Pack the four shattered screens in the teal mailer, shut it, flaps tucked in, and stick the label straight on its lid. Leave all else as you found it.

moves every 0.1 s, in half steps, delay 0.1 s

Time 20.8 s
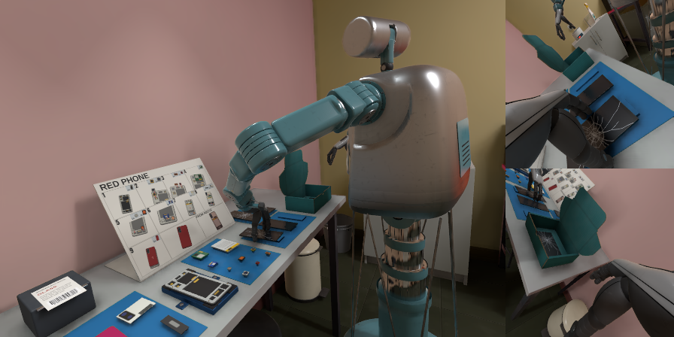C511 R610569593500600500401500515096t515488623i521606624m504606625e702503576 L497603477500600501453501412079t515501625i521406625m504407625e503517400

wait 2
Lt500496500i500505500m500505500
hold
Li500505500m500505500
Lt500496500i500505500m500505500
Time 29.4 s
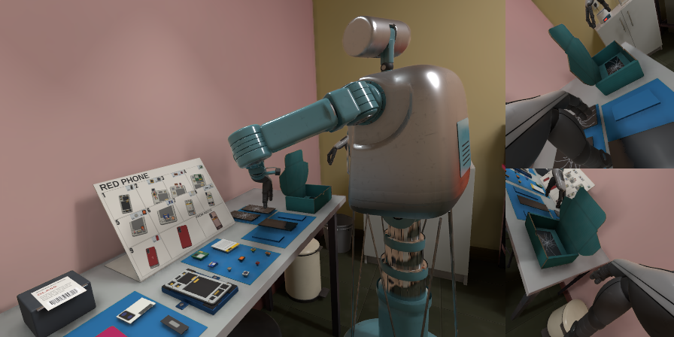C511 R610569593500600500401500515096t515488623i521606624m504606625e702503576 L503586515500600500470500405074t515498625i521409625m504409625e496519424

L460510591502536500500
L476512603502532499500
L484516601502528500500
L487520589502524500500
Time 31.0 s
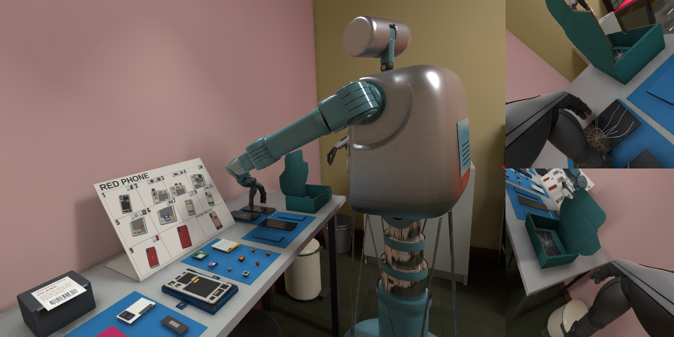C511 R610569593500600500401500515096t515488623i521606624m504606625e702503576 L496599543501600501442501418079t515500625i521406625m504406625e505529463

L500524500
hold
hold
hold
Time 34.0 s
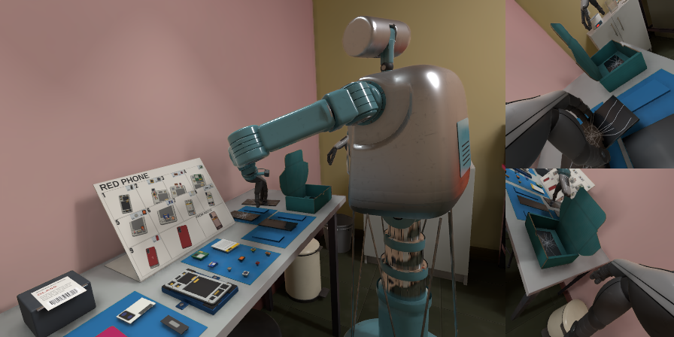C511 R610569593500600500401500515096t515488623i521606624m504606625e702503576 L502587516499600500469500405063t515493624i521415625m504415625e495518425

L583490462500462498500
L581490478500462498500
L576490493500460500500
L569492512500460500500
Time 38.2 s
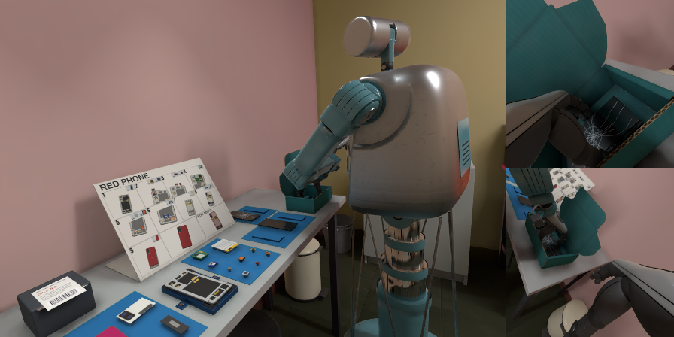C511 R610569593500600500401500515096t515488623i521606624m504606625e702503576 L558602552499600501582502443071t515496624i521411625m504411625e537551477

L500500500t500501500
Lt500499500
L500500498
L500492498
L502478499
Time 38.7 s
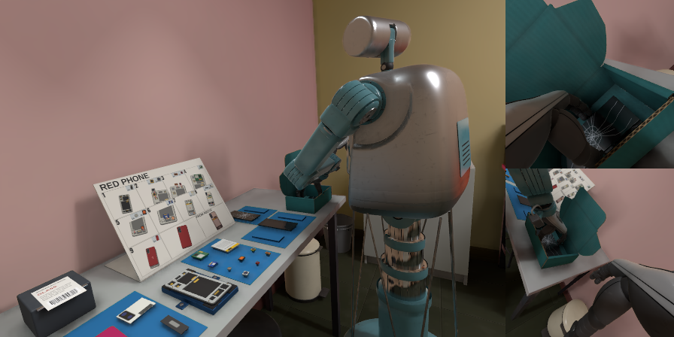C511 R610569593500600500401500515096t515488623i521606624m504606625e702503576 L559602551499600501582502443075t515498624i521409625m504409625e537551477

L502454500
L502428499
L496420481500506500500e471478501
L486432454498516500500e446482475
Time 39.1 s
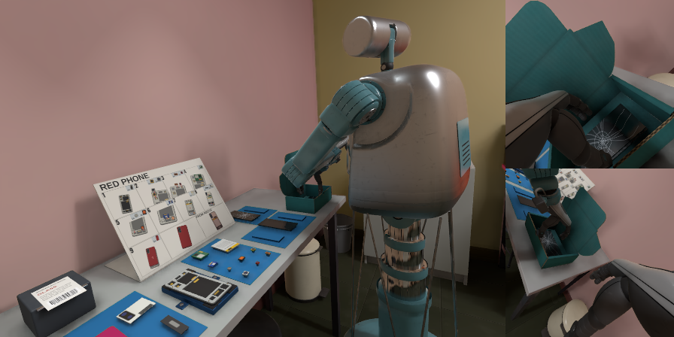C511 R610569593500600500401500515096t515488623i521606624m504606625e702503576 L559591551499600501582502442074t515498624i521409625m504409625e535549478

L474456426498526500500e431490445
L468480410498534500500e423494416
L462494407498536500500e422488402
L459500414498538500500e426480396
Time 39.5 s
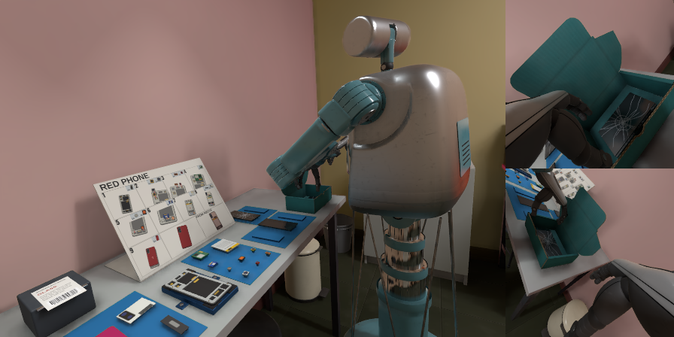C511 R610569593500600500401500515096t515488623i521606624m504606625e702503576 L552582533499600501566502425074t515498624i521409625m504409625e517546462

L454502425498538500500e433470394
L449502437499538498500
L445502444498538500500
L444502448498536500500
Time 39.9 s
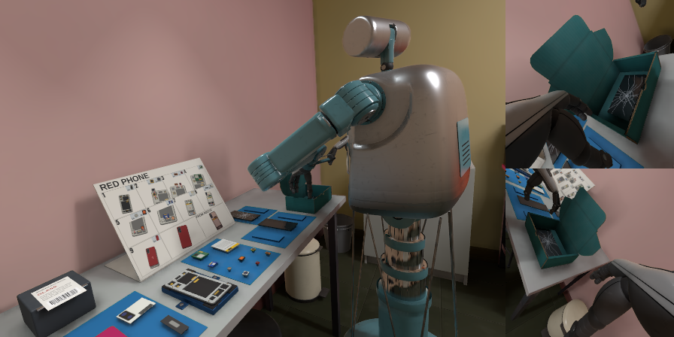C511 R610569593500600500401500515096t515488623i521606624m504606625e702503576 L541583519499600500542501409074t515498624i521409625m504409625e504538440

L444504450498536500500
L444504452498538500500
L443504456500538500500
L440504467500538498500
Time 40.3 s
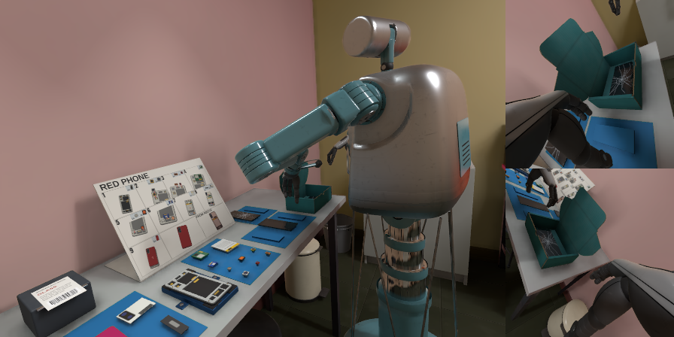C511 R610569593500600500401500515096t515488623i521606624m504606625e702503576 L531583510499600500519500402074t515498624i521409625m504409625e500529424

L436506483500538498500
L430506502500536500500
L426508516500536500500e486464515
L424510527500538500500
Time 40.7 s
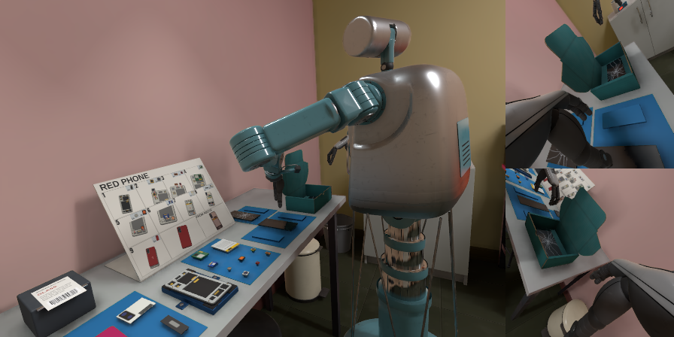C511 R610569593500600500401500515096t515488623i521606624m504606625e702503576 L514585508500600500489500401074t515498624i521409625m504409625e497517416

L420510535500538500500
L417510538500538500500
L414510543500538500500
L408510550502536500500
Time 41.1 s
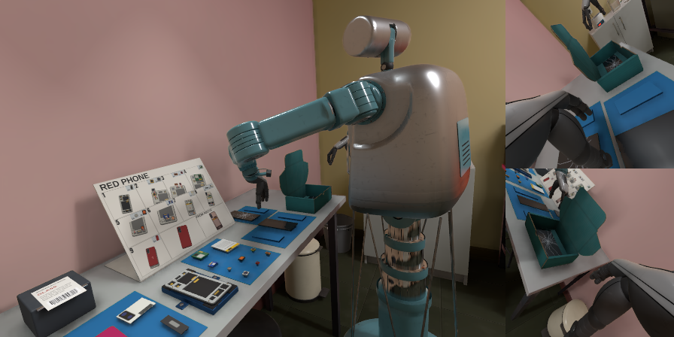C511 R610569593500600500401500515096t515488623i521606624m504606625e702503576 L499587515500600500465500406074t515498624i521409625m504409625e495516424

L412512549502532500500
L424516542502528500500
L436520534502522500500
L460526521502512500500
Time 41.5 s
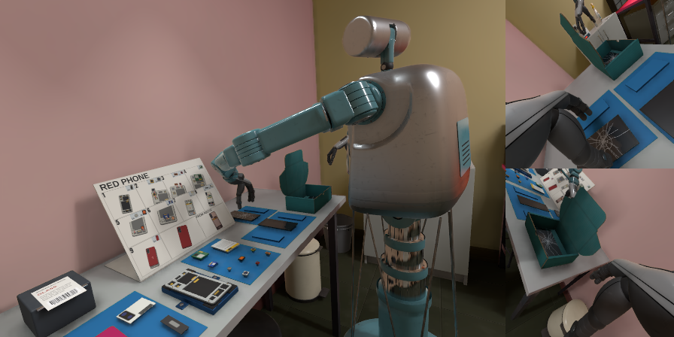C511 R610569593500600500401500515096t515488623i521606624m504606625e702503576 L481590526501600502444502417074t515498624i521409625m504409625e498523449

L482528508500504502500
L492520498
L496508499500500502500
hold
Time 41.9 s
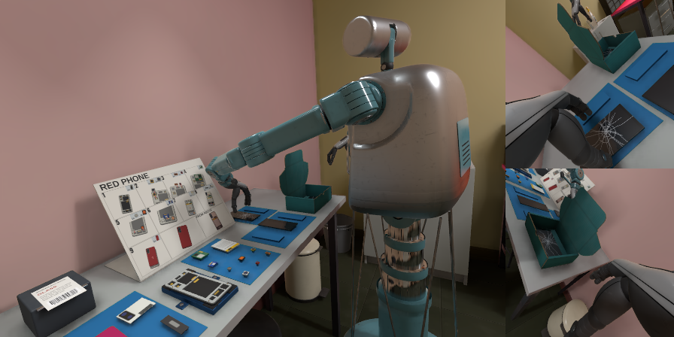C511 R610569593500600500401500515096t515488623i521606624m504606625e702503576 L478594527501600501442502419074t515498624i521409625m504409625e500525454

hold
L500512498t500502500i500497500m500497500
L501524496
L502534499
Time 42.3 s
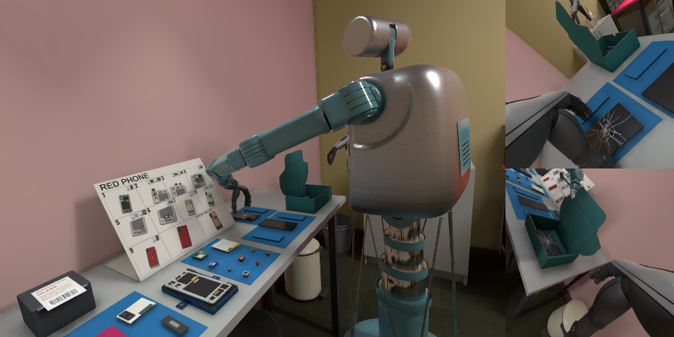C511 R610569593500600500401500515096t515488623i521606624m504606625e702503576 L479597527501600501442502419078t515500624i521407625m504407625e501526455

L502536500
L500530500
L500522500
L500512500
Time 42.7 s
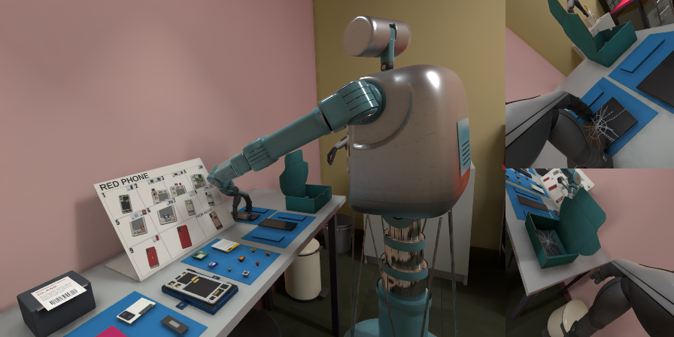C511 R610569593500600500401500515096t515488623i521606624m504606625e702503576 L479602527501600501442502419079t515500624i521406625m504406625e503529458

hold
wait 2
Lt500494500i500505500m500505500
hold
Lt500494500i500505500m500505500
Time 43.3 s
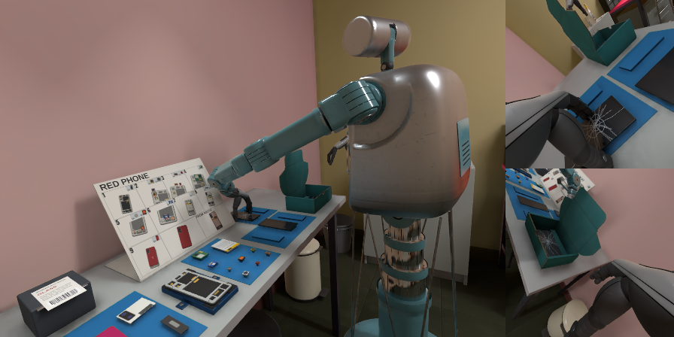C511 R610569593500600500401500515096t515488623i521606624m504606625e702503576 L479603527501600501442502419074t515498624i521409625m504408625e504529459

Lt500495500i500505500m500505500
Lt500495500i500505500m500505500
Lt500495500i500505500m500505500
Lt500496500i500502500m500501500
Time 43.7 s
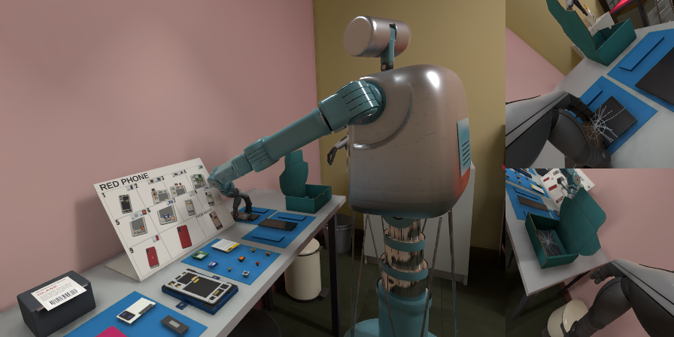C511 R610569593500600500401500515096t515488623i521606624m504606625e702503576 L479603527501600501442502419065t515494624i521413625m504413625e504529459

Lt500489500i500506500m500502500
Lt500481499i500510500m500505499
Lt501480499i500512500m500506499
Lt501480498i499513499m500508499
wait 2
L500484500
L500466498
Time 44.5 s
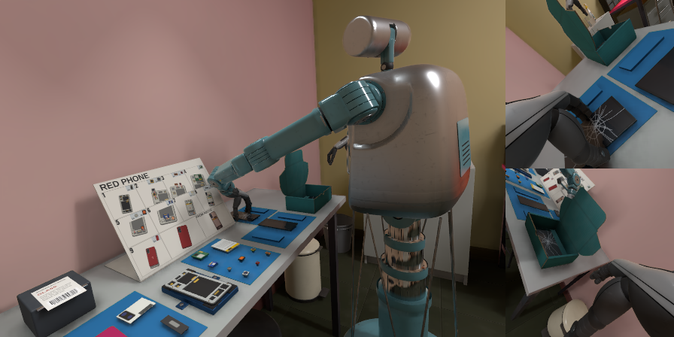C511 R610569593500600500401500515096t515488623i521606624m504606625e702503576 L479603527501600501442501419063t515492624i521414625m504414625e504529459

L505438497500498500500e470466452
L516422492500494500500e464456434
L540438477500486500500e470462411
L564466464498478500500e478472400
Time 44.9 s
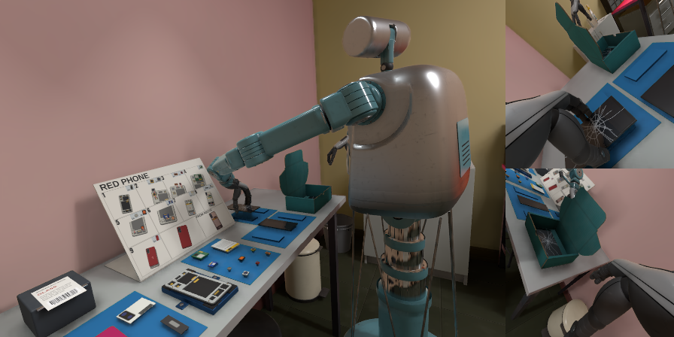C511 R610569593500600500401500515096t515488623i521606624m504606625e702503576 L481590526500600501445501417063t515492624i521414625m504414625e497521444

L582484456498472500500e487474400
L592490452498468500500e493470408
L595488453500466498500
L594490456500464498500
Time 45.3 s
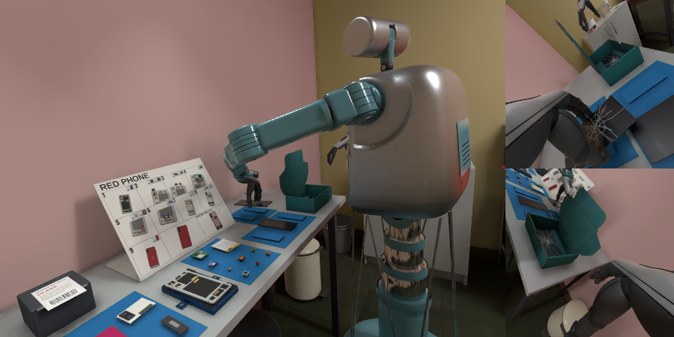C511 R610569593500600500401500515096t515488623i521606624m504606625e702503576 L495587517498600500461499408063t515492624i521414625m504414625e495517429

L589490463500462498500
L585490469500462498500
L581490478500462498500
L575490489500460498500
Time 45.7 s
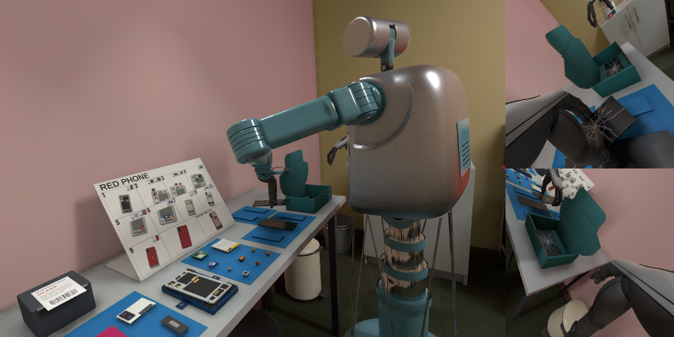C511 R610569593500600500401500515096t515488623i521606624m504606625e702503576 L516585507499600500490500400063t515492624i521414625m504414625e497516416

L568492508500460498500
L563494527500462500500
L558496540500462500500
L556496548500460500500
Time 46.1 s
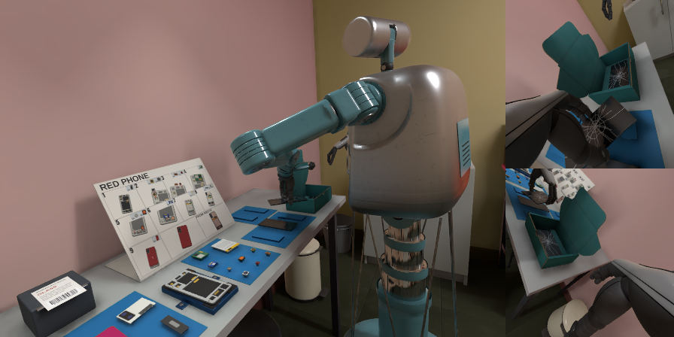C511 R610569593500600500401500515096t515488623i521606624m504606625e702503576 L531583510500600500519500402063t515492624i521414625m504414625e498527425

L558496551500460500500
L557496553500462500500
L555498556500462500500e542546609
L552498559500462500500e552538611
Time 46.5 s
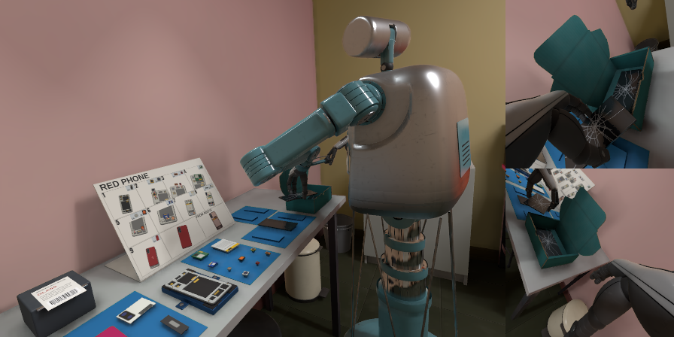C511 R610569593500600500401500515096t515488623i521606624m504606625e702503576 L543583521500600500546500411063t515492624i521414625m504414625e505538447

L551502570501462502500e563536609
L547506581501462502500e573530608
L542508590501464502500e579520603
L538508593502466500500e580510595
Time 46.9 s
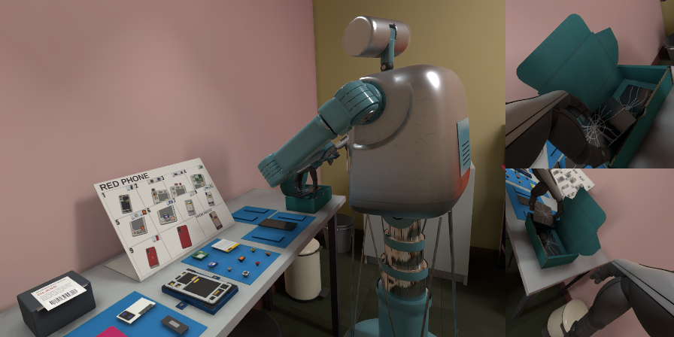C511 R610569593500600500401500515096t515488623i521606624m504606625e702503576 L552583534499600500567501425063t515492624i521414625m504414625e516544464

L531508579502470500500e573502575
L520506556502480500500e552496551
L511502531502490500500
hold
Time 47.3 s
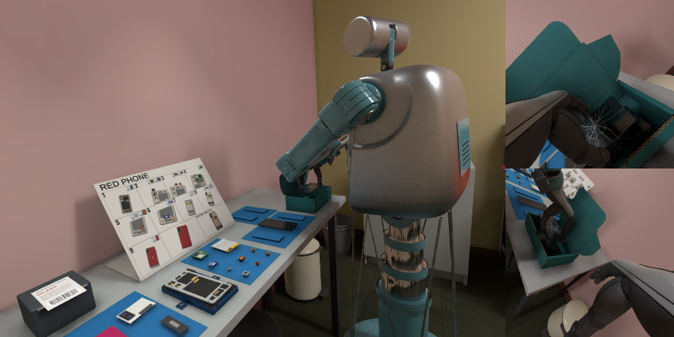C511 R610569593500600500401500515096t515488623i521606624m504606625e702503576 L559585550499600500581501442063t515492624i521414625m504414625e531545480

hold
hold
L500500500
L500506500
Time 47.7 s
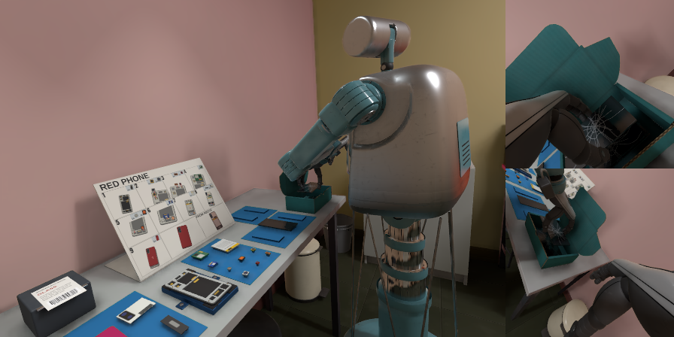C511 R610569593500600500401500515096t515488623i521606624m504606625e702503576 L560585552499600501582502443063t515492624i521414625m504414625e532544482

L498518501
L498536501
L497556503
L495558503
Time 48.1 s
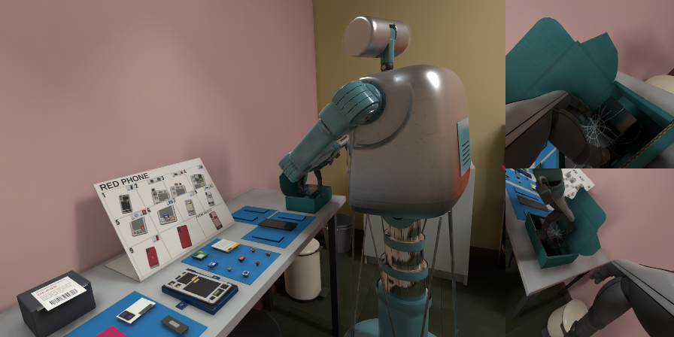C511 R610569593500600500401500515096t515488623i521606624m504606625e702503576 L559589552499600501582501443063t515492624i521414625m504414625e533546481

L498546501
L498532500
L500524500
L500514500
